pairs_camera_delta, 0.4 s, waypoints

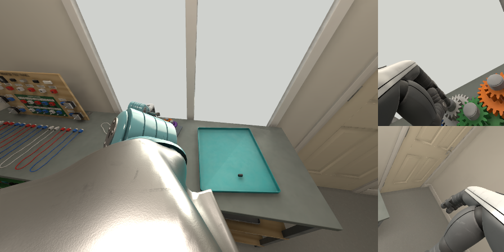R 409 96 2, 0 75 66, 95 -21 24, 96, tips 15 -12 123, 21 106 124, 4 106 125. L -224 -58 815, 7 55 83, 10 82 -56, 0, tips 21 -44 80, 17 -47 124, 6 -43 74. Base. Head 71 42. Camera 579, 0 -75 -66

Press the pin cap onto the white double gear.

R: position x=+0 y=-2 z=+2 rotation rx=-0.2 ry=+0.0 rz=+0.0 | L: position x=+1 y=-6 z=-8 rotation rx=-1.7 ry=-0.1 rz=-0.1 thumb thumb_x=+0 thumb_y=+0 thumb_z=+1 index index_x=-1 index_y=-3 index_z=+1 middle middle_x=+0 middle_y=+0 middle_z=+0 | base forward=+0 left=+0 turn_left=+0.0
